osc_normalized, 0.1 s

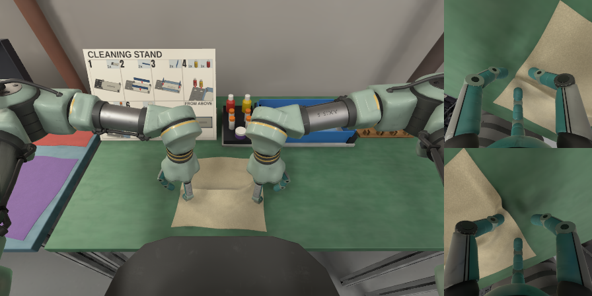R 407 -122 24, 0 -12 -99, -87 -49 6, 52, tips 0 -35 146, 29 17 147, -29 17 146. L 411 116 24, 0 12 -99, 86 -50 -6, 40, tips 0 29 147, 24 -14 147, -24 -14 147. Base. Head 0 48. Camera 105 0 537, 67 0 -75, 0 -100 0

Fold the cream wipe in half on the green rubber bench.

[0.000, -0.004, 0.006, 0.000, 0.000, 0.000, 0.27, 0.000, 0.000, 0.000, 0.000, 0.000, 0.000, 0.000, 0.000, 0.000, 0.004, 0.005, 0.000, 0.000, 0.000, 0.000, 0.40, 0.000, 0.000, 0.000, 0.000, 0.000, 0.000, 0.000, 0.000, 0.000, 0.000, 0.000, 0.000, 0.000, 0.000]
